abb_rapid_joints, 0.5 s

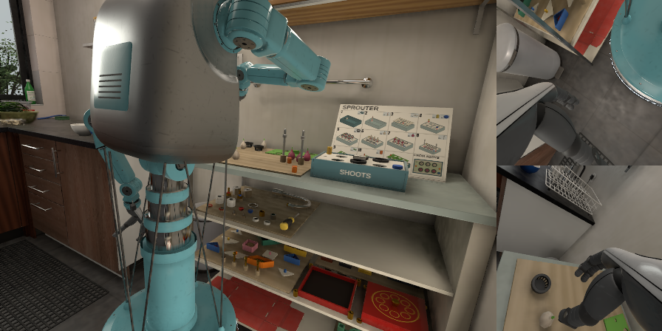R joints 82 11 -87 109 53 -65 39, 390 107 928, -1 0 -100, 48 88 0, 61, tips 15 9 124, 23 85 125, 6 85 125. L joints -17 27 -38 59 -10 -26 49, 28 340 444, -54 17 -83, -84 -1 54, 96, tips 15 12 123, 21 -106 124, 4 -106 125. Torso joints 292. Base. Camera -438 -659 1007, 76 61 -23, 63 -78 4
T_ROB_R: MoveAbsJ [81.8,11.2,-87.2,108.9,52.6,-64.9,39.4], vmax, fine, tool0;
T_ROB_R: g_MoveTo 60.7;
T_ROB_R: Set_thumb [14.6,9.2,124.3];
T_ROB_R: Set_index [23.4,84.9,125.2];
T_ROB_R: Set_middle [6.5,84.8,124.8];
T_ROB_L: MoveAbsJ [-16.8,27.5,-37.5,58.8,-10.1,-25.6,49.2], vmax, fine, tool0;
T_ROB_L: g_MoveTo 96.0;
T_ROB_L: Set_thumb [15.2,12.0,123.1];
T_ROB_L: Set_index [21.2,-105.7,124.2];
T_ROB_L: Set_middle [4.1,-106.2,125.3];
Set_torso [292.2];
Set_base [0.0,0.0,0.0];

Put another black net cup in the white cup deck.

T_ROB_R: MoveAbsJ [75.6,1.4,-92.9,97.1,46.8,-57.5,35.8], vmax, fine, tool0;
T_ROB_R: g_MoveTo 61.1;
T_ROB_R: Set_thumb [14.7,8.9,124.3];
T_ROB_R: Set_index [23.4,85.2,125.2];
T_ROB_R: Set_middle [6.5,85.0,124.8];
T_ROB_L: MoveAbsJ [-16.9,27.5,-37.5,58.9,-10.2,-25.7,49.3], vmax, fine, tool0;
Set_base [0.2,-0.1,0.0];
